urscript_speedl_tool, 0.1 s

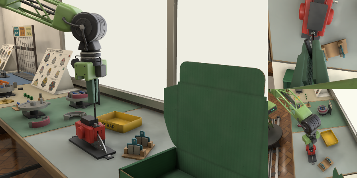R -136 235 860, -1 100 0, 44 0 90, 4. Base. Camera 395, 0 21 98, 100 2 0

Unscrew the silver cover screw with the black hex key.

speedl(in_tool([0.002, 0.010, -0.002, -0.01, 0.00, 1.50]), a=5)
rq_move(255)
set_base([0.000, 0.000, 0.00])
